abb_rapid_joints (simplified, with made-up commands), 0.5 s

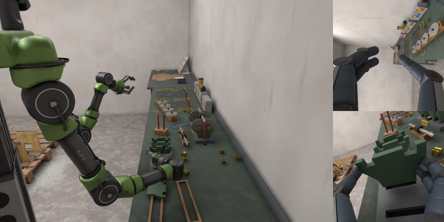R joints -6 12 72 88 -95 14, 573 59 956, 44 87 -24, 84 -49 -25, 102, tips 0 -58 146, 12 64 146, -12 58 148. L joints 25 15 132 0 -98 0, 604 463 1258, 91 42 -2, -2 -1 -100, 35, tips 0 27 145, 12 -26 147, -12 -25 146. Torso joints 679. Base. Camera 66 -910 1600, 47 81 -35, 86 -51 -2
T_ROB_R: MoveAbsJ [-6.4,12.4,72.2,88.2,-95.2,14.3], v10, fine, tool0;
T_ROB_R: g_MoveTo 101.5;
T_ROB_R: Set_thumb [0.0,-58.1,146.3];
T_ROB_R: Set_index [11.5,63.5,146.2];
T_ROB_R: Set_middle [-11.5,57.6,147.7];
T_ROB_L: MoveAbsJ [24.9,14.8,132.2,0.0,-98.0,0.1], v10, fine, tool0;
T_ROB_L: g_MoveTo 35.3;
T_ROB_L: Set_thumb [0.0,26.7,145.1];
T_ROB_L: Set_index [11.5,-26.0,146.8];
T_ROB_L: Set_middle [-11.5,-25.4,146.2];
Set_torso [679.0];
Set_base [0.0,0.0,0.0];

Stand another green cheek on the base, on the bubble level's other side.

T_ROB_R: MoveAbsJ [-6.5,13.1,69.8,87.9,-95.5,12.2], v20, fine, tool0;
T_ROB_R: g_MoveTo 86.9;
T_ROB_R: Set_thumb [0.0,-34.0,146.7];
T_ROB_R: Set_index [11.5,38.5,148.1];
T_ROB_R: Set_middle [-11.5,38.4,148.7];
T_ROB_L: MoveAbsJ [24.9,14.8,132.3,0.0,-97.9,0.0], v10, fine, tool0;
T_ROB_L: g_MoveTo 35.1;
T_ROB_L: Set_thumb [0.0,26.8,145.0];
T_ROB_L: Set_index [11.5,-25.9,146.9];
T_ROB_L: Set_middle [-11.5,-25.1,146.2];
